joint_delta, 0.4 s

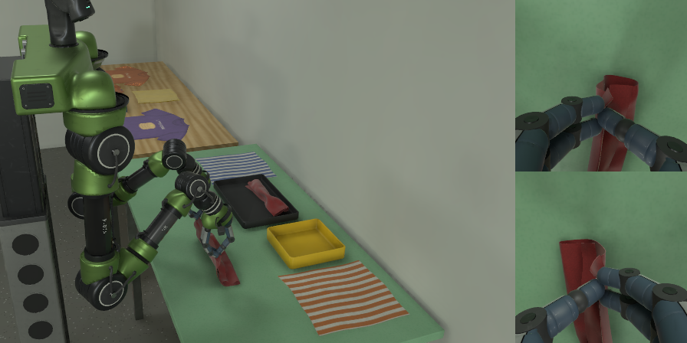R joints -25 -11 139 -16 -91 -160, 386 -114 112, 0 0 -100, -100 2 0, 0, tips 0 -6 143, 12 5 144, -12 5 144. L joints -25 -11 139 -18 -92 -157, 383 118 111, -1 0 -100, 100 8 -1, 0, tips 0 6 142, 12 -6 144, -12 -6 144. Torso joints 637. Base. Camera 19 -1424 1014, 31 85 -43, 94 -33 3

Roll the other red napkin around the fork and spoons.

R516535477509493484500t500510495i500493498m500492497 L518535477510494483500t500491496i500507497m500507497 B500500500
